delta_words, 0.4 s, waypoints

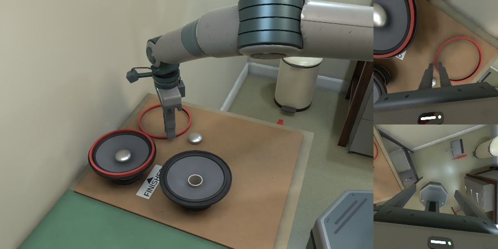R 396 378 1113, 0 100 0, 74 0 67, 128. L -63 694 773, 0 100 0, -25 0 97, 18. Base. Camera 729, -1 65 76, 100 2 0

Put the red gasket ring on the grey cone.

R right 0 tipaway 0 L down 11 tipaway 0 close 2 B500500500
